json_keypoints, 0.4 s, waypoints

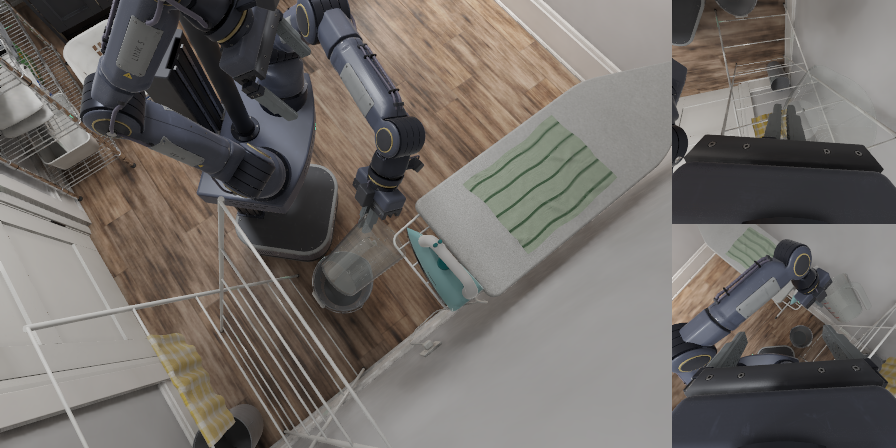R 220 -177 1497, 57 0 -82, 0 -100 0, 110. L 370 -321 1224, -15 -52 -84, 61 -72 33, 7. Camera 346 -544 2011, -5 26 -96, 99 15 -1
{"right": {"points": [151.6, -176.9, 1595.3, 220.4, -112.1, 1496.9, 220.0, -242.1, 1496.9]}, "left": {"points": [388.3, -258.7, 1324.7, 378.1, -331.0, 1228.5, 361.3, -311.5, 1219.4]}}

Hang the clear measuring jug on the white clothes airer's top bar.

{"right": {"points": [151.1, -177.5, 1595.4, 220.0, -112.6, 1497.1, 219.6, -242.6, 1496.9]}, "left": {"points": [367.8, -284.7, 1367.9, 351.8, -360.5, 1275.7, 339.0, -346.8, 1268.8]}}
